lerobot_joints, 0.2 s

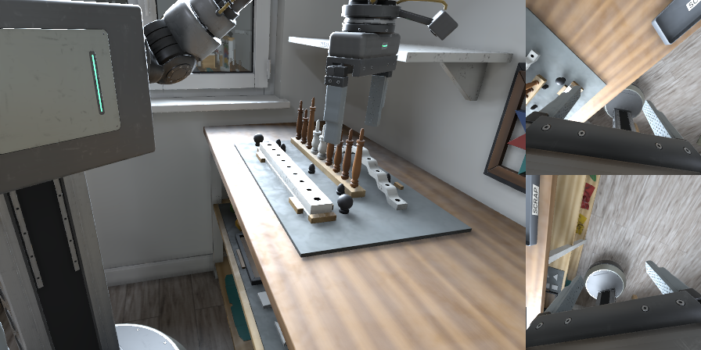R joints 130 20 -129 85 -71 39 148, 579 -245 1035, 0 0 -100, 0 -100 0, 110. L joints 136 29 -122 101 -75 37 156, 512 258 1058, 0 0 -100, 0 -100 0, 110. Torso joints 638. Base. Camera 719 -184 1187, -59 70 -41, 76 65 3
{"right_j1.pos": 130.0, "right_j2.pos": 20.2, "right_j3.pos": -128.6, "right_j4.pos": 84.7, "right_j5.pos": -71.4, "right_j6.pos": 39.0, "right_j7.pos": 148.1, "right_grip.pos": 100, "left_j1.pos": 135.7, "left_j2.pos": 28.9, "left_j3.pos": -122.3, "left_j4.pos": 101.3, "left_j5.pos": -75.3, "left_j6.pos": 36.8, "left_j7.pos": 155.8, "left_grip.pos": 100, "t1.pos": 637.7, "forward.pos": 0.0, "left.pos": 0.0, "turn_left.pos": 0.0}

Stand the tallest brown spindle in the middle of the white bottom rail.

{"right_j1.pos": 130.1, "right_j2.pos": 20.4, "right_j3.pos": -128.6, "right_j4.pos": 85.0, "right_j5.pos": -71.4, "right_j6.pos": 38.9, "right_j7.pos": 148.2, "right_grip.pos": 100, "left_j1.pos": 135.7, "left_j2.pos": 28.9, "left_j3.pos": -122.2, "left_j4.pos": 101.4, "left_j5.pos": -75.3, "left_j6.pos": 36.8, "left_j7.pos": 156.0, "left_grip.pos": 100, "t1.pos": 637.7, "forward.pos": 0.0, "left.pos": 0.0, "turn_left.pos": 7.3}
